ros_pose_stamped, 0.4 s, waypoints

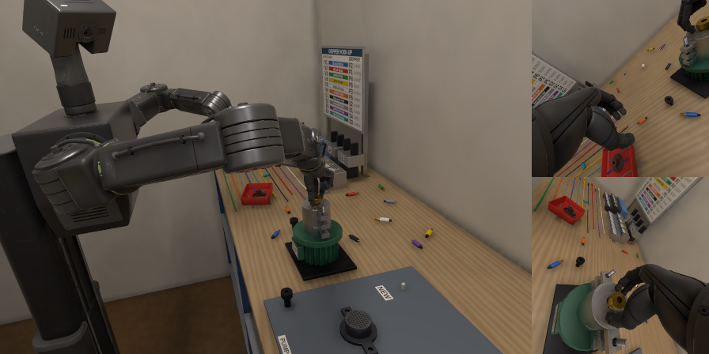R 561 -5 189, -1 -2 -100, 61 79 -2, 36, tips 12 15 104, 20 64 105, 5 63 105, -9 34 54, -18 33 49. L 452 273 240, 0 0 -100, -100 0 0, 32, tips 12 -17 104, 20 -61 105, 5 -62 105, -8 -34 56, -18 -33 50. Base. Camera 284 -818 604, 17 91 -37, 97 -22 -9
right_pose: {position: {x: 0.5611, y: -0.0046, z: 0.1892}, orientation: {x: 0.323, y: 0.946, z: -0.012, w: 0.000}}
right_gripper: {position: 0.0364}
right_thumb: {thumb_x: 0.0124, thumb_y: 0.0145, thumb_z: 0.1040}
right_index: {index_x: 0.0201, index_y: 0.0636, index_z: 0.1049}
right_middle: {middle_x: 0.0049, middle_y: 0.0635, middle_z: 0.1049}
right_ring: {ring_x: -0.0086, ring_y: 0.0335, ring_z: 0.0542}
right_little: {little_x: -0.0183, little_y: 0.0328, little_z: 0.0489}
left_pose: {position: {x: 0.4519, y: 0.2730, z: 0.2401}, orientation: {x: 0.709, y: -0.705, z: 0.001, w: 0.001}}
left_gripper: {position: 0.0317}
left_thumb: {thumb_x: 0.0124, thumb_y: -0.0172, thumb_z: 0.1045}
left_index: {index_x: 0.0202, index_y: -0.0614, index_z: 0.1050}
left_middle: {middle_x: 0.0048, middle_y: -0.0617, middle_z: 0.1054}
left_ring: {ring_x: -0.0083, ring_y: -0.0338, ring_z: 0.0556}
left_little: {little_x: -0.0176, little_y: -0.0329, little_z: 0.0496}
base: {forward: 0.0000, left: 0.0000, turn_left: 0.000}

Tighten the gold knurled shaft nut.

right_pose: {position: {x: 0.5630, y: -0.0046, z: 0.1899}, orientation: {x: -0.156, y: 0.988, z: -0.002, w: -0.002}}
right_gripper: {position: 0.0186}
right_thumb: {thumb_x: 0.0125, thumb_y: 0.0241, thumb_z: 0.1050}
right_index: {index_x: 0.0201, index_y: 0.0542, index_z: 0.1059}
right_middle: {middle_x: 0.0049, middle_y: 0.0541, middle_z: 0.1059}
right_ring: {ring_x: -0.0084, ring_y: 0.0340, ring_z: 0.0554}
right_little: {little_x: -0.0173, little_y: 0.0327, little_z: 0.0504}
left_pose: {position: {x: 0.4524, y: 0.2730, z: 0.2398}, orientation: {x: 0.714, y: -0.700, z: 0.002, w: 0.004}}
left_thumb: {thumb_x: 0.0125, thumb_y: -0.0171, thumb_z: 0.1045}
left_index: {index_x: 0.0202, index_y: -0.0605, index_z: 0.1050}
left_middle: {middle_x: 0.0048, middle_y: -0.0624, middle_z: 0.1054}
left_ring: {ring_x: -0.0085, ring_y: -0.0339, ring_z: 0.0546}
left_little: {little_x: -0.0178, little_y: -0.0329, little_z: 0.0482}
base: {forward: 0.0000, left: -0.0001, turn_left: 0.000}
